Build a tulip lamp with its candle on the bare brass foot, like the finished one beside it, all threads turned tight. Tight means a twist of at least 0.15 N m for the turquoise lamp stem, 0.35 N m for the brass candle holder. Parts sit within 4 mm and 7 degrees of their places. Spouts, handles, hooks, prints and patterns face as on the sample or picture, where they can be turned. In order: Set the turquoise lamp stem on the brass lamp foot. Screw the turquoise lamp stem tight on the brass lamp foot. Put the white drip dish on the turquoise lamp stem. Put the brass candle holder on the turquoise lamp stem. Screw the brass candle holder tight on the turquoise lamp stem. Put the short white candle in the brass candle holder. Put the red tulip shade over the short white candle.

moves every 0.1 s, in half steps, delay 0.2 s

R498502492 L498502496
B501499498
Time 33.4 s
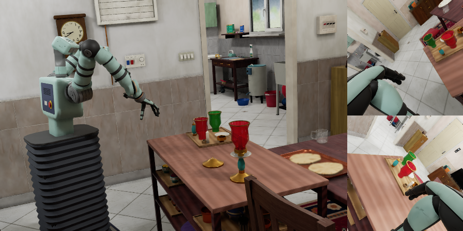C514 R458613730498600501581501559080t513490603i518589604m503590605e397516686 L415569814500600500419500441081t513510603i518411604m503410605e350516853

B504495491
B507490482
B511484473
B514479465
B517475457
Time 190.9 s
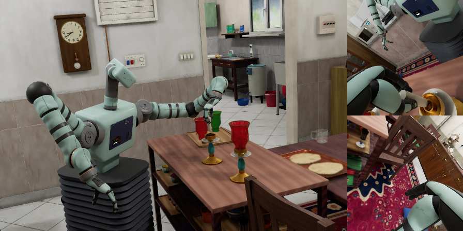C514 R424653552493600506588509453080t513490603i518589604m503590605e370549583 L537618696500600499564501577011t513474605i518450605m504451606e517617759

hold
Li499506498m500507497
L496510500499500497500t501488496
L495520502498500495500t501487496
L497520503498500495500
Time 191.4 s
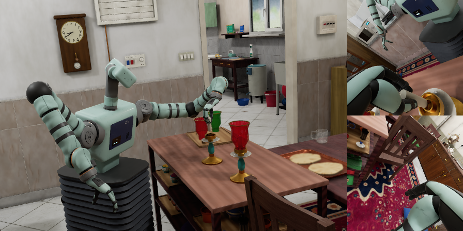C514 R424653552493600506588509453080t513490603i518589604m503590605e370549583 L537618696500600499564501577011t513474605i518450605m504451606e517617760

L497516501
L497514501
L497512501
L497512501i500507498
L497514501t500486496m500507497
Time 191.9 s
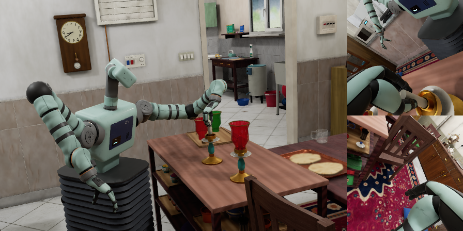C514 R424652552493600506588509453080t513490603i518589604m503590605e370549583 L536622696503600498564500577011t513474605i518450605m503451606e516620761

L499514502
hold
hold
L500510500t500489497i499505499m501505498
L500508500t500496499i500502499m500502499
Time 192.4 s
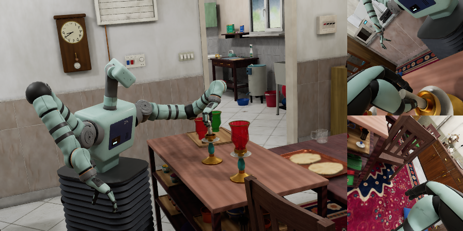C514 R424653552493600506588509453080t513490603i518589604m503590605e370550583 L536623697503600498564500577010t513473605i518450605m503451605e516621761

L500506500t500501500i500499500m500499500
L499502502t500501500i500499500m500499500
L499494502t500502500i500498500m500498500
L499484502502500501500t500502500i500498500m500498500
L497472503501500503500t500505500i500494500m500493500
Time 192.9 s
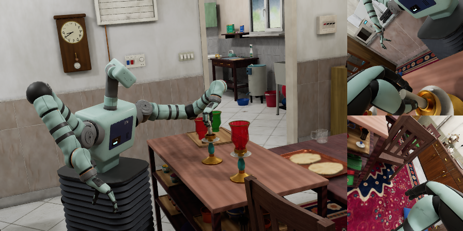C514 R424653552493600506588509453080t513490603i518589604m503590605e370550583 L536623696503600498564500577014t513475605i518448605m503450605e516620761

L496462505501500503500t500505500i500491500m500492500
L496468505501500503500i499494500
L497480503501500503500m501496500
L499490502
Li500501500
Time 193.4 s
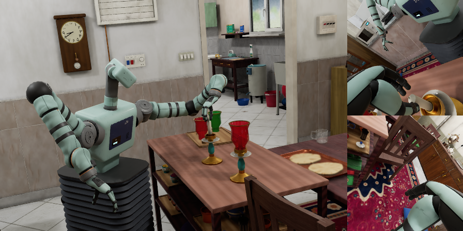C514 R424652552493600506588509453080t513490603i518589604m503590605e370549583 L536615697501600499564500577027t513481605i518440605m503442605e517615760

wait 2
L497504501t500493500i500505500m500505500
hold
L497506501i500505500m500505500
L497506501t500494500i500505500m500505500
L497506501t500494500i500505500m500505500
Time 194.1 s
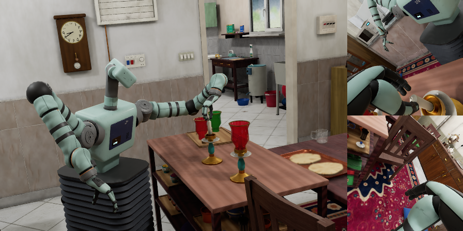C514 R424652552493600506588509453080t513490603i518589604m503590605e370549583 L536614697500600500564500577020t513477605i518444605m504444605e517614760

L497506501i500505500m500505500
L497510501t500496500i500505500m500505500
L497514501t500489496i500507498m500504498
L497516501t499499500i500502500m500501500
L499520502m500502500
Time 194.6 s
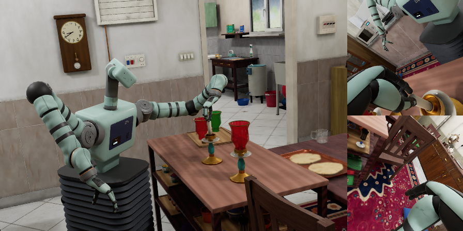C514 R424652552493600506588509453080t513490603i518589604m503590605e370549583 L536616697500600500564500577006t513470605i518451605m504450605e517615760

L501526503t499498499m500501500
L502528501t500493497i500504498m500503498
L502530501t500494498
L502530501
L499528502e500514496
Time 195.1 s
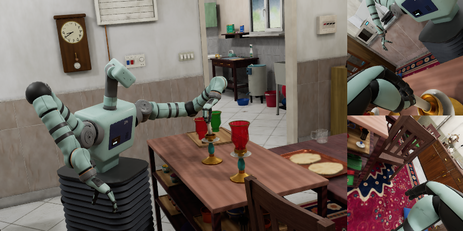C514 R424653552493600506588509453080t513490603i518589604m503590605e370550583 L536618697500600500564500577004t513468604i518453605m503450606e517616761

L499526502
L499524502t500494498i499504499m500503499
hold
L502524501
hold
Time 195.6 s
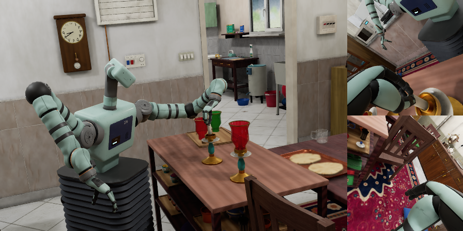C514 R424653552493600506588509453080t513490603i518589604m503590605e370550582 L536621697501600499564500577004t513468604i518452605m503449605e516619761

L502520501
L502506501
L502490501
L499476502
L497466503t500495499
L495478502t500497499i500502499
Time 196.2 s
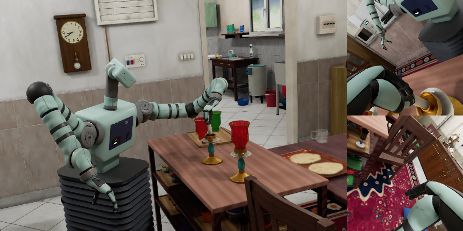C514 R425653552493600506588510453080t513490603i518589604m503590605e371550583 L537619697500600500564500577000t513465603i517454605m503451605e517618760

Lt501496499i500503499
L497502501t501495499i500504499m500501500
Lt501494498i500504498
Lt501494498i500505498m500502500
Lt500506502i500498501m500500501
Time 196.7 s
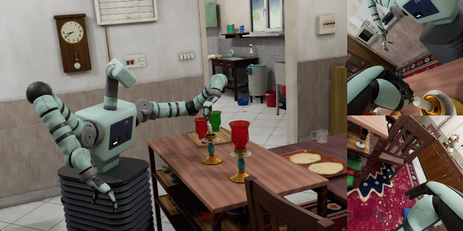C514 R424652552493600506588509453080t513490603i518589604m503590605e370549583 L536615697500600500564500577000t513463603i518455605m503452604e517614760

L498502506497496501500t500512502i500492501m500494501
L496502514496490505500t500515502i500490501m500490501
L496506535493484506500i500491500
L494510565488478508500
L489510587485474509500e458532565
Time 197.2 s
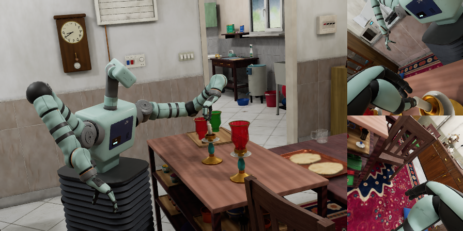C514 R424652552493600506588509453080t513490603i518589604m503590605e370549583 L536615699498600497560503580014t513473605i518447605m503447605e517616761

L489512599486474507500e450532568
L489514604488476508500e444526565
L490514602488476508500
L489512599489478506500
L488514601487478505500
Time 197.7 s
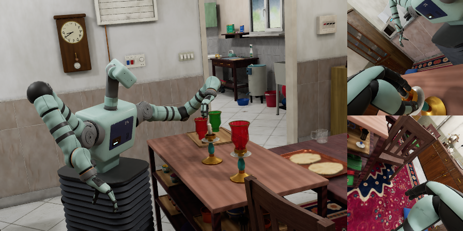C514 R424652553493600506588509453080t513490603i518589604m503590605e370549583 L534617721494598484541517590021t513477605i518444605m503444605e503626779

L488514601488478503500
L488514601490478504500
L488514601488480503500e449504533
L489516599488480503500
L489518599488478502500
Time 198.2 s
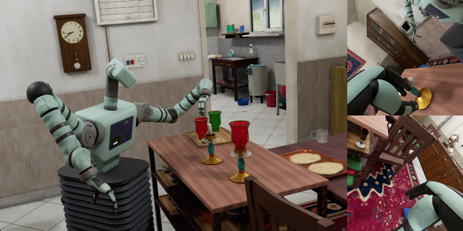C514 R424652553493600506588509453080t513490603i518589604m503590605e370550583 L532620748494595470519531593021t513477605i518444605m503443605e485631793

L488518601487478501500
L488518601487478501500e451476529
L488518601487476501500e456472527
L489520599487476499500
L489522599488476497500
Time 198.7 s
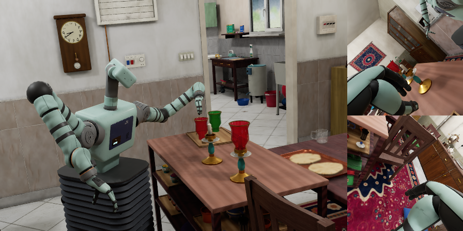C514 R424652553493600506588509453080t513490603i518589604m503590605e371550583 L529624776501590456499544590021t513477605i518444605m503443605e470631801

L487524597486474496500
L486526590484474497500
L490526570486476496500
L493524543491480496500
L494518519494488498500
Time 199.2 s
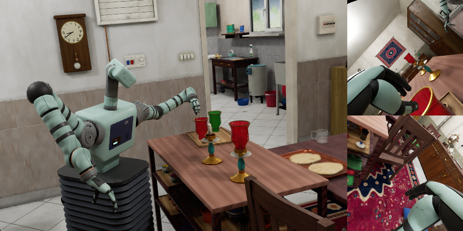C514 R424652553493600506588509453080t513490603i518589604m503590605e371550583 L526630804516582445478558579021t513477605i518444605m503443605e462626805

L498510506
hold
L498500499500500500500
hold
L497508501
L498520499
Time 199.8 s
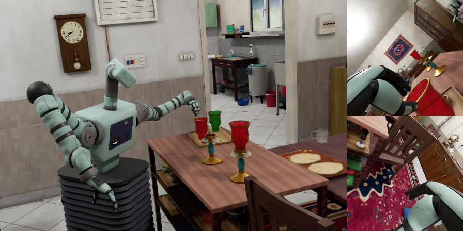C514 R424652553493600506588509453080t513490603i518589604m503590605e371550583 L526633808521579443473561575021t513477605i518444605m503443605e460628805

L500530494
L503532488
L504530484
L505526483e505526489
L504516486
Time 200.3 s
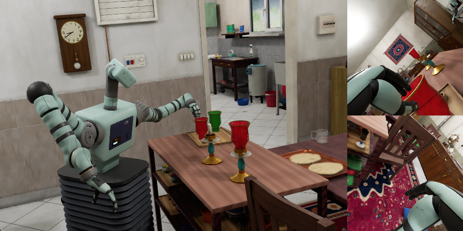C514 R424652553493600506588509453080t513490603i518589604m503590605e371550583 L527638807521579443473561575021t513477605i518444605m503443605e460631804

L500508496
hold
hold
L498500499
L498500499t500494500i500504500m500506500
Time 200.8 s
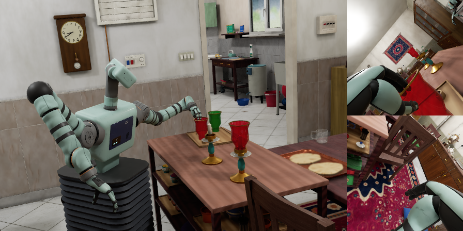C514 R424652553493600506588509453080t513490603i518589604m503590605e371550583 L528642804521579443473561575021t513477605i518444605m503443605e460636802

hold
Lt500494500i500505500m500506500
Lt500494500i500505500m500506500
Lt500495500i500505500m500506500
Lt500494500i500505500m500506500
Lt500494499i500505500m500506499
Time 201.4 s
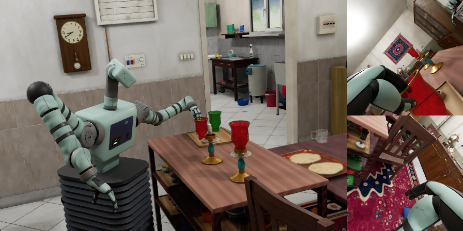C514 R424652553493600506588509453080t513490603i518589604m503590605e371550583 L528642804521579443473561575009t513471605i518449605m503450606e460636802

Lt500496499i500505500m500501499
Lt500499499
Lt501483493i499511495m501506497
Lt504468483i498519489m501512494
Lt507459472i498525484m501517491
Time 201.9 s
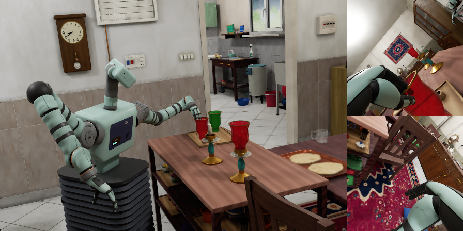C514 R424652553493600506588509453080t513490603i518589604m503590605e371550583 L528642804521579443473561575001t513467605i518454606m503454606e460636802

L497492501t507461473
L497480501
L498466499t506463474
L496456498
L496456498
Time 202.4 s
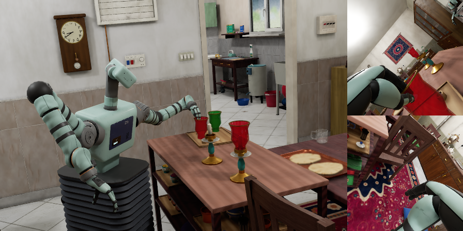C514 R424652553493600506588509453080t513490603i518589604m503590605e371550583 L528640804521579443473561575000t513464604i517455605m504455606e461635803

L498462499
L498474499
hold
hold
hold
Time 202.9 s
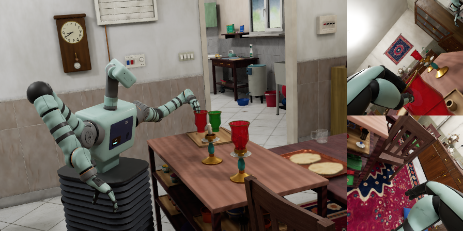C514 R424652553493600506588509453080t513490603i518589604m503590605e371550583 L528630804521580443473560575000t513463604i517455605m504455606e461631804

L498498499
L497498497
L497492486498504499500
L499486471498508499500
L504474450499512497500
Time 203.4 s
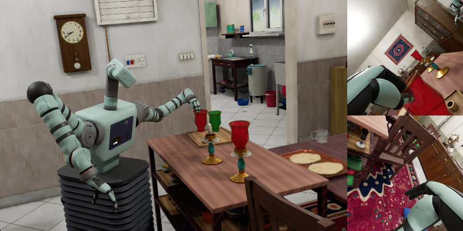C514 R424652553493600506588509453080t513490603i518589604m503590605e371550583 L528629804521580443473561575000t513463604i517455605m504455606e461631804

L506464429499514497500e527524483
L505458415499514497500
L508454410498512499500
L506454409498512499500
L506454409497512497500
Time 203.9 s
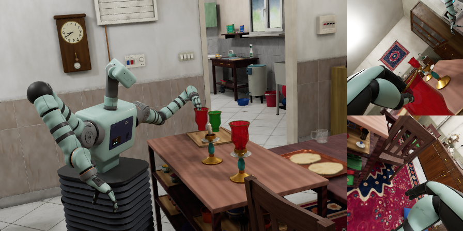C514 R424652553493600506588509453080t513490603i518589604m503590605e371550583 L529622788516579441482561577000t513463604i517455605m504455606e466636800

L506454409497512497500e563512464
L508454408496512498500t506464475m500517489e567508459
L508454408496512498500e567500459
L507456407496512498500e568494457
L507456407499512497500e567488454
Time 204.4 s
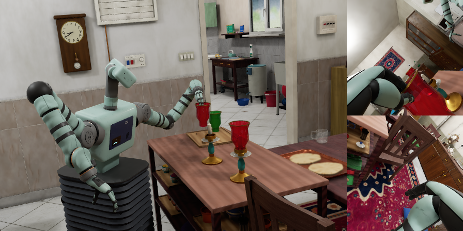C514 R424652553493600506588509453080t513490603i518589604m503590605e371549583 L532609763510579439491562578000t513463604i517455605m504455606e480641792

L507456405499512497500
L507456405496512498500
L507458407496512498500
L507460405497514497500
L509462406497514497500
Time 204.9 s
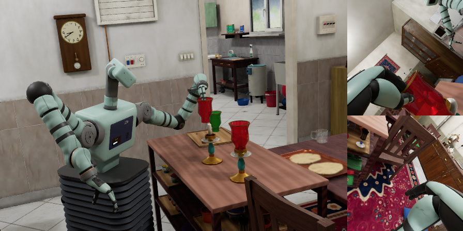C514 R424652553493600506588509453080t513490603i518589604m503590605e370550583 L534598740504578438500562578000t513464604i517455605m504455606e496639780

L508464410498512499500e556470439
L507470416498512499500
L505484437496512498500
L502498460498510499500
L500502480498506499500
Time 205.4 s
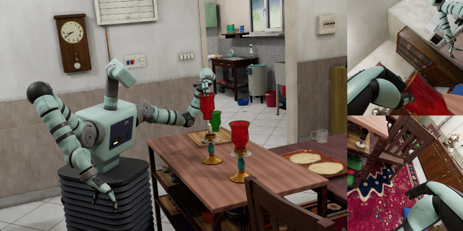C514 R424653552493600506588509453080t513490603i518589604m503590605e370550583 L537587712496578438512562577000t513464604i517455605m504455606e510632765

hold
hold
hold
L501514503
L501528503
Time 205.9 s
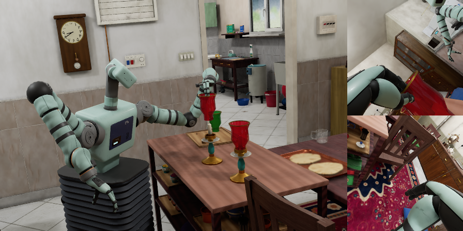C514 R424652553493600506588509453080t513490603i518589604m503590605e370549583 L537587707493578437516563576000t513464604i517455605m504455606e512632762

L501536503
L499540502
L497542501
L497544501
L497544501e488524497
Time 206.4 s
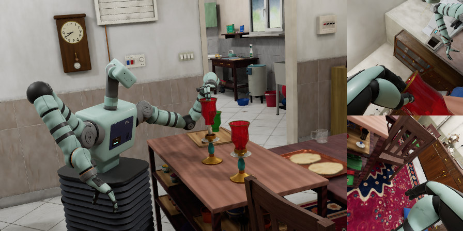C514 R424652552493600506588509453080t513490603i518589604m503590605e370549583 L538593707493577437516563576000t513464604i517455605m504455606e510637763

L497542501e491520496
L497534501
L497524501
L497516501
L497514501
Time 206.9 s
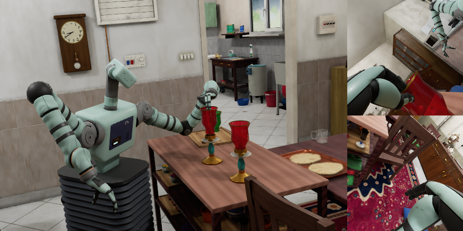C514 R424653552493600506588509453080t513490603i518589604m503590605e370550583 L538605707493577437516563576000t513464604i517455605m504455606e505645763

L497512501
L497514501t505464476i498525484
L497514501
L497512501
hold
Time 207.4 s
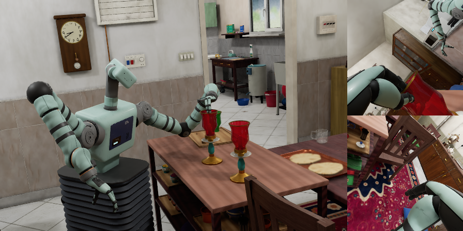C514 R424652552493600506588509453080t513490603i518589604m503590605e370549583 L538609707493577437516563576000t513464604i517455605m504455606e503647764

L498502499
hold
hold
L499502502500502500500t503471484i498519490m500513493
L499502502500504500500t501490496i499507497m500505498
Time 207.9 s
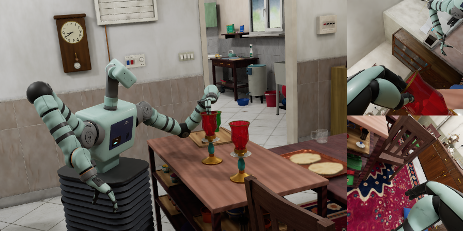C514 R424652552493600506588509453080t513490603i518589604m503590605e370549583 L538611707493577437516563576000t513464604i518455605m504455606e502648764

L500502500500506500500t500501500i500499500m500499500
L500500500t500501500i500499500
L501492507500502500500t500502500i500499500m500498500
L501480513i500499499m500498499
L500468520t500506499i500495499m500494499
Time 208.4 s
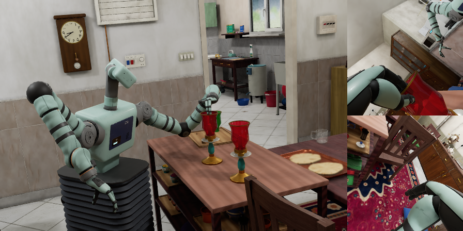C514 R424653552493600506588509453080t513490603i518589604m503590605e370550583 L538611707491578438519563575000t513466604i518453605m504453606e503647764

L503460525t500511500i500489500m500490499
L503450529t500517500i500484501m500486500
L504440532t499519500i500482500m500483500e524446506
L502436531t499520500i500481500m500482500e524442504
L500440530t500516500i500485500m499485500
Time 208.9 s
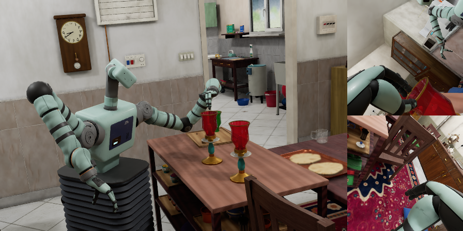C514 R424652553493600506588509453080t513490603i518589604m503590605e370549583 L539601713491578438519563575020t513476604i518443605m504444605e506639767

L501454524i500492500
L500470515i500497500
L499486508t500502500
hold
hold
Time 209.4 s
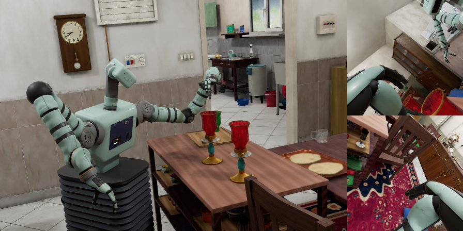C514 R424652553493600506588509453080t513490603i518589604m503590605e370550583 L541587720491578438519563575060t513497604i518424605m503424605e510627770

hold
hold
hold
hold
hold
